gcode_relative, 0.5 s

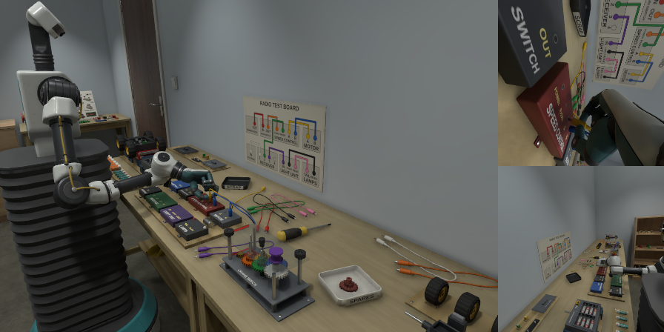R 403 -491 56, 6 -81 -59, 100 3 7, 0, tips 19 37 106, 18 57 108, 6 46 62, -10 43 56, -22 42 51. Base. Camera -102 -1487 533, 53 79 -31, 82 -57 -3

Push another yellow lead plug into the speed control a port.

G91 G1 X1.1 Y1.6 Z-0.3 A-0.4 B-0.1 C-0.1 S0.1
